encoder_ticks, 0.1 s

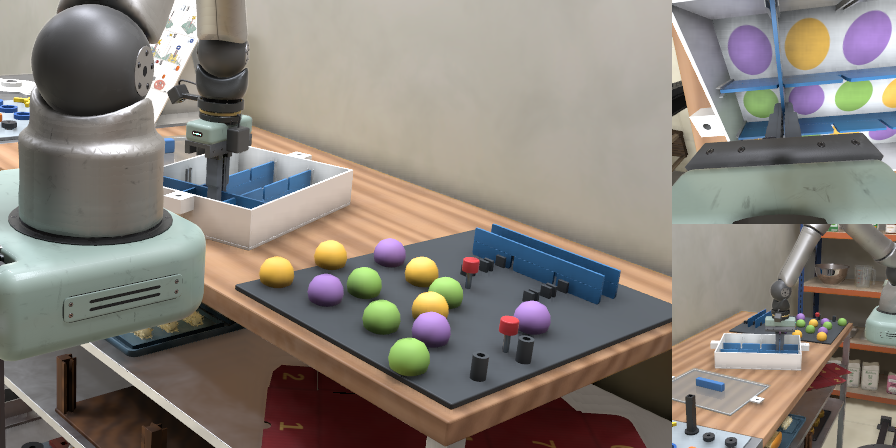R joints -36 45 4 105 -7 30 -64, 433 321 42, 0 0 -100, 95 32 0, 3. Torso joints 589. Base. Camera -456 -892 499, 65 69 -31, 74 -66 8
1637,2565,2096,3244,1972,2387,1320,3,589,0,0,2048

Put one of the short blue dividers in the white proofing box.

1637,2570,2096,3242,1971,2382,1321,0,589,0,0,2048
